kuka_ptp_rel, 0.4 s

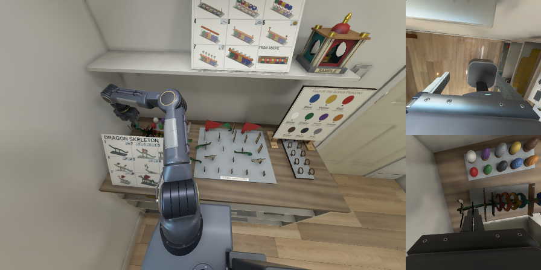R joints -105 -47 -111 67 -73 84 -98, 423 -628 194, -2 -18 -98, -99 11 0, 3. L joints -15 12 2 98 -20 77 23, 409 175 323, 0 0 -100, 0 -100 0, 110. Torso joints 531. Base. Head -86 49. Camera -22 -79 761, 5 -65 -76, -100 -7 0

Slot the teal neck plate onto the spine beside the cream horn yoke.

R: PTP_REL {A1 0.23, A2 0.06, A3 0.07, A4 0.33, A5 0.01, A6 -0.12, A7 0.12}
R: GRIP(0.0)
